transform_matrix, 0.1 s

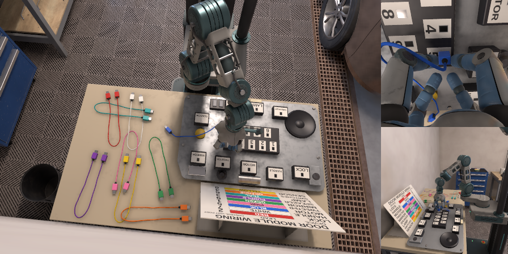R 472 123 74, 3 -2 -100, 69 -72 4, 25, tips 0 -25 157, 26 0 157, 0 19 154, -19 0 154. Base. Camera 830 6 1074, -38 -3 -93, -11 99 1
matrix: 0.719 0.694 0.033 0.472 0.695 -0.719 -0.019 0.123 0.010 0.037 -0.999 0.074; gripper: 0.025; thumb: 0.000 -0.025 0.157; index: 0.026 0.000 0.157; middle: 0.000 0.019 0.154; ring: -0.019 0.000 0.154
base: 0.000 0.000 0.000

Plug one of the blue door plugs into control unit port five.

matrix: 0.719 0.694 0.033 0.472 0.695 -0.719 -0.018 0.123 0.011 0.036 -0.999 0.074; gripper: 0.042; thumb: 0.000 -0.031 0.157; index: 0.031 0.000 0.158; middle: 0.000 0.029 0.158; ring: -0.029 0.000 0.157
